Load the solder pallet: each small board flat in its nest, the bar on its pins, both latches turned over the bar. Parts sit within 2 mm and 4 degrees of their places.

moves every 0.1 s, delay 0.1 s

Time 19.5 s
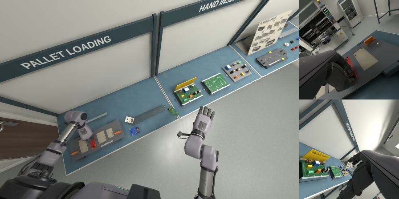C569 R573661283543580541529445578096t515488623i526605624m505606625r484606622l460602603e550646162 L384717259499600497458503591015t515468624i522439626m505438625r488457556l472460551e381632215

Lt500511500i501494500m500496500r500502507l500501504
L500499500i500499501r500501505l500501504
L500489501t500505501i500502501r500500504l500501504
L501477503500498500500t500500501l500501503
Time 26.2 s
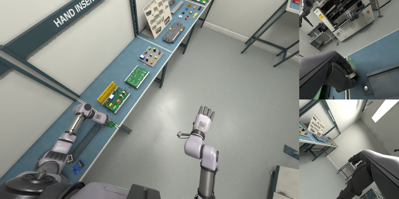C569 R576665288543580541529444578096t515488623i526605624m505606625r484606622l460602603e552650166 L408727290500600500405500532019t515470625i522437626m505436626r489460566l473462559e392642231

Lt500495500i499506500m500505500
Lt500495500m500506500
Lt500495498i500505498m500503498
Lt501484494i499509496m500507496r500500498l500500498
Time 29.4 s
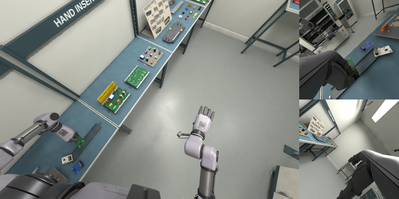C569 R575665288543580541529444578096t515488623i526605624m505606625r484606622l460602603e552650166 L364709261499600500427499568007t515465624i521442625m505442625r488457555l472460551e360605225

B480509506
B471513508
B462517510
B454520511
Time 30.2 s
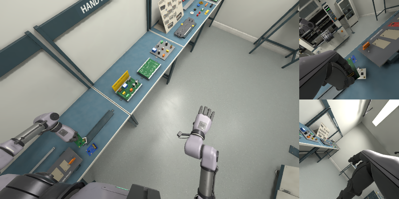C569 R574662281543580541528445578096t515488623i526605624m505606625r484606622l460602603e553647162 L363705254499600500427499568007t515465624i521442625m505442625r488457555l472460551e361601220

B433528517
B432529518
B431529518
B433529517
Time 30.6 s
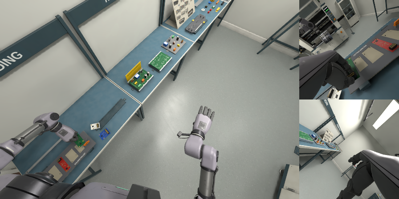C569 R575666281543580541528445578096t515488623i526605624m505606625r484606622l460602603e555651163 L364710253499600500426499568007t515465624i521442625m505442625r488457555l472460551e363606221

B435528516
B440526515
B445523514
B451521513
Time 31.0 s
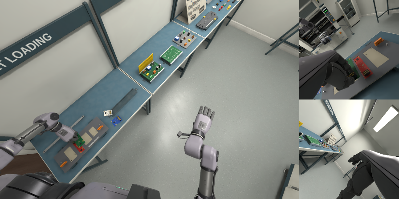C569 R575663283543580542528445578096t515488623i526605624m505606625r484606622l460602603e554648164 L363706254499600500426499568007t515465624i521442625m505442625r488457555l472460551e362602221

B456519511
B465516509
B473512507
B482508505
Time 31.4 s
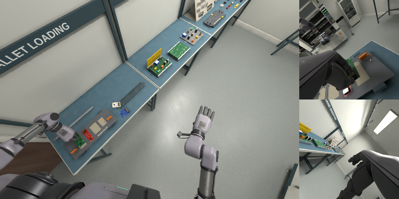C569 R572661283543580541529445578096t515488623i526605624m505606625r484606622l460602603e550646163 L361705256499600500427499568007t515465624i521442625m505442625r488457555l472460551e358600221

B490504502
hold
hold
hold
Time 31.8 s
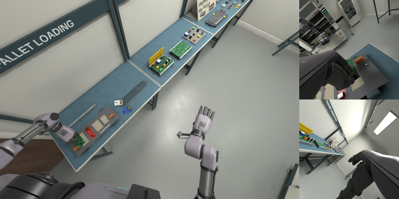C569 R575661287542580543526444579096t515488623i526605624m505606625r484606622l460602603e556646165 L365704254499600500425499566007t515465624i521442625m505442625r488457555l472460551e362600217

hold
hold
L500504504
L500508507
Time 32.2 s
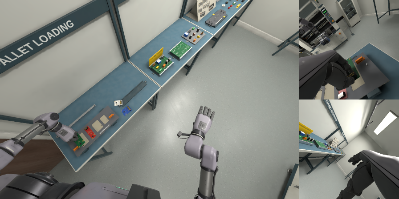C569 R575661287542580543526445579096t515488623i526605624m505606625r484606622l460602603e556646165 L364705254499600500425499566007t515465624i521442625m505442625r488457555l472460551e362601217

L501516506
L500520502
L501519500
L500514500
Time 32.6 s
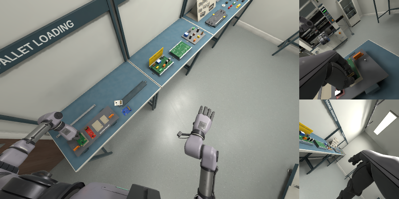C569 R575661287542580543526445579096t515488623i526605624m505606625r484606622l460602603e556646165 L365711256499600500425499566007t515465624i521442625m505442625r488457555l472460551e367610217

L500508500
hold
hold
hold
hold
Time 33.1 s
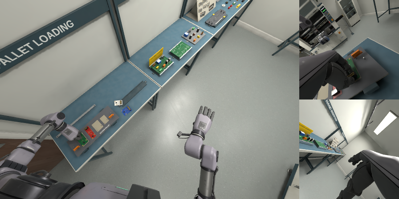C569 R575661287542580543526445579096t515488623i526605624m505606625r484606622l460602603e556646165 L365714256499600500425499566007t515465624i521442625m505442625r488457555l472460551e370615217

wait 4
L501500501
hold
hold
hold
L500502500499501499500t505473488m500512494
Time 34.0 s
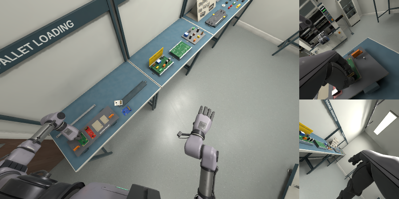C569 R575661287542580543526445579096t515488623i526605624m505606625r484606622l460602603e556646165 L365714256499600500425499566007t515465624i521442625m505442625r488457555l472460551e370615217

L500503500498502498500
L501503500
L501503500499501499500
L500503500
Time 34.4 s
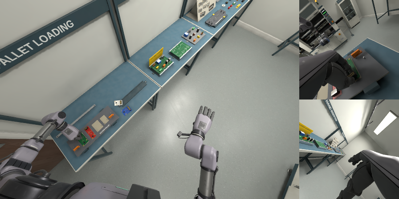C569 R575661287542580543526444579096t515488623i526605624m505606625r484606622l460602603e556646165 L365715256501600498426502567007t516464624i521442626m505442625r488457555l472460551e372617218

L500503500
L500504500
L500505500
hold
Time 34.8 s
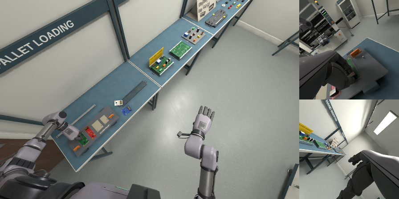C569 R575661287542580543526445579096t515488623i526605624m505606625r484606622l460602603e556646165 L365716256501600497426503567007t516465624i521442625m505443625r488457555l472460551e373619219

hold
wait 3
L501501500
L501499500
L500497500
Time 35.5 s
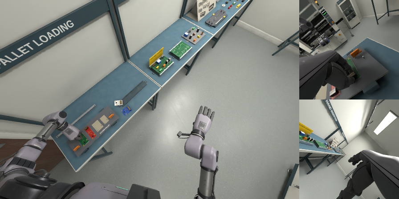C569 R575661287542580543526445579096t515488623i526605624m505606625r484606622l460602603e556646165 L365716256501600497426503568007t516465624i521442625m505443625r488457555l472460551e374619219

L500495500
hold
hold
hold
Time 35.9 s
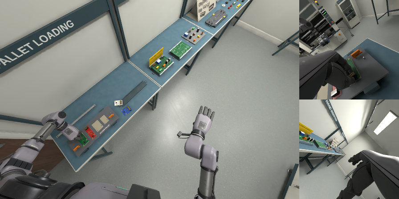C569 R575661287542580543526445579096t515488623i526605624m505606625r484606622l460602603e556646165 L365715256501600498426502567007t516464624i521442625m505443625r488457555l472460551e372618218

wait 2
L500499500500502500500t503473488i499516494m500511495
L500499501500503501500
L500499501500503501500
L500500500500503501500
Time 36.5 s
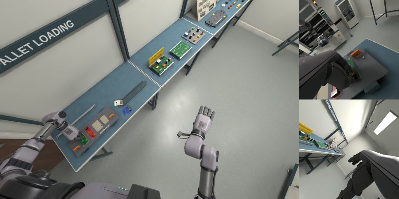C569 R575661287542580543526445579096t515488623i526605624m505606625r484606622l460602603e556646165 L365714256500600498428502569007t516464624i521442626m505442625r488457555l472460551e372618218

L499500500
hold
hold
hold
hold
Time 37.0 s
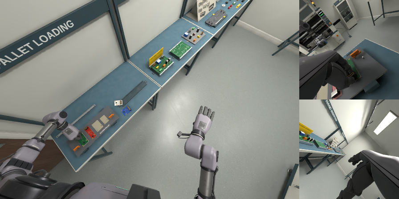C569 R575661287542580543526445579096t515488623i526605624m505606625r484606622l460602603e556646165 L365714256499600498430501571007t516464624i521442626m505442625r488457555l472460551e372618218

L500501500499499499500
L501501500498499498500
L501502500
L500502500499500499500
L500503500
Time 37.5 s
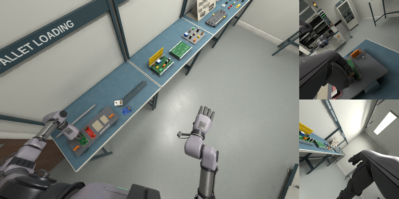C569 R575661287542580543526444579096t515488623i526605624m505606625r484606622l460602603e556646165 L365715256501600496429504570007t516464624i521442626m505442625r488457555l472460551e373619219

L500503500
L500504500
L499504500
L500503500
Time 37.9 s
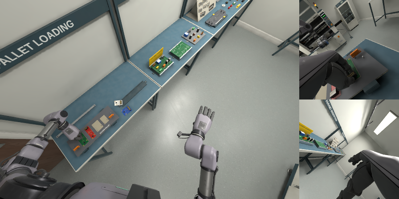C569 R575661287542580543526445579096t515488623i526605624m505606625r484606622l460602603e556646165 L365716256502600496429504570007t516464624i521442626m505442625r488457555l472460551e375621220

Lt502474489i499517493
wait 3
L501502500t501487495i499509497m500506497
Lt501500500i500501500m500501500
Lt500501500i500499500m500499500
L500501500
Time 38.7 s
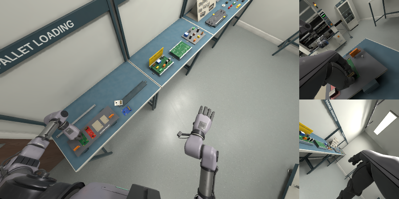C569 R575661287542580543526445579096t515488623i526605624m505606625r484606622l460602603e556646165 L365717256502600496429504570009t516465624i522441626m505441626r488457555l472460551e375621220

Lt499501500i500500499m500499499
L501501499t500502500i500499499
Lt500506500i500496499m500496499r500500501
Lt499511500i501491499m500492500r500502505l500501504
Lt499511501i501493500r500501505
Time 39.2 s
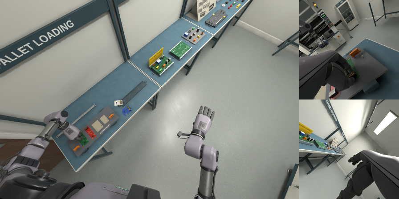C569 R575661287542580543526445579096t515488623i526605624m505606625r484606622l460602603e556646165 L365717256502600496429504570013t516467623i522438625m505439625r488457556l472460551e375621220

Lt499511501i500497500m500497500r500501505l500501505
L500499501t499509501r500501505l500501504
L501489502500499500500r500501505l500501504
L503479504500498500500t500504501
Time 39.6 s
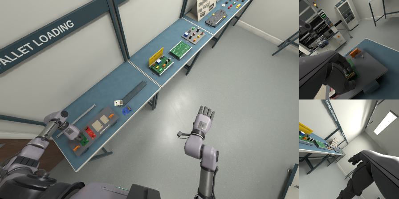C569 R575661287542580543526445579096t515488623i526605624m505606625r484606622l460602603e556646165 L365716256502600496429504570029t515476624i522432625m505433625r489459562l473462557e375621220

L513471513501494501500t500496500
L525472524502490501500t501494500
L536481533503487501500
L540493537503485500500
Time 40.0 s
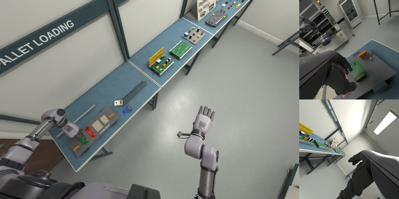C569 R575661287542580543526445579096t515488623i526605624m505606625r484606622l460602603e556646165 L370707261500600497424502565029t515477624i522432625m505433625r489459566l473462559e368612219

L542500538504485500500t500499500
L543500540504485501500
L542500540504484502500
L542500539504484502500
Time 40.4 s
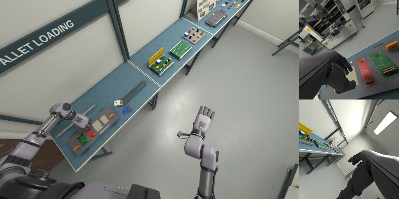C569 R575661287542580543526444579096t515488623i526605624m505606625r484606622l460602603e556646165 L386705277499600502412498548027t515474624i522432625m505433625r489459566l473462559e372617221

L542500538504484502500
L542500539504485501500
L541500539504485501500
L542500539504485502500
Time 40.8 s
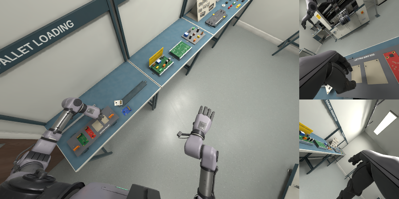C569 R575661287542580543526444579096t515488623i526605624m505606625r484606622l460602603e556646165 L403705294495600506404494527027t515474624i522432625m505433625r489459566l473462559e383629225

L542500538504485502500
L542500538504485502500
L541500538504485502500
L541502539504484502500
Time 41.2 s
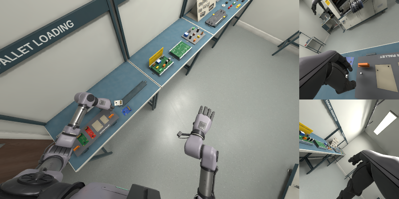C569 R575661287542580543526444579096t515488623i526605624m505606625r484606622l460602603e556646165 L419705310491599509401490505027t515474624i522432625m505433625r489459566l473462559e399639232

L538511536504485502500
L533520530504488502500
L522526519503493501500
L509524508
